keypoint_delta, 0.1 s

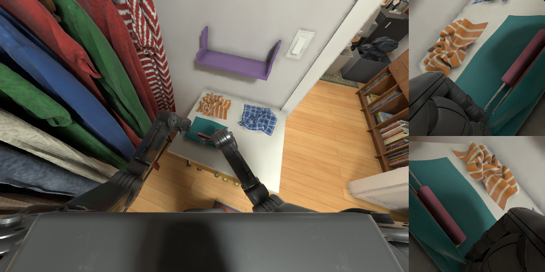R 77 626 366, -1 100 -3, 14 3 99, 0, tips 13 29 105, 16 41 105, 3 39 106, -11 38 103, -24 40 92. L -87 626 430, -4 100 -5, -59 -6 -81, 0, tips 12 -33 106, 17 -43 106, 4 -42 106, -10 -38 103, -23 -40 92. Base. Head 0 57. Camera 1497, 2 84 54, 100 -2 0

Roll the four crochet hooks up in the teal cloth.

R505501514502500497502500497t501516495i500491496m500495498r500500500l500501500 L506500516497499494497500494t502483494i499509497m500505498r500500500l500500500 B500500500
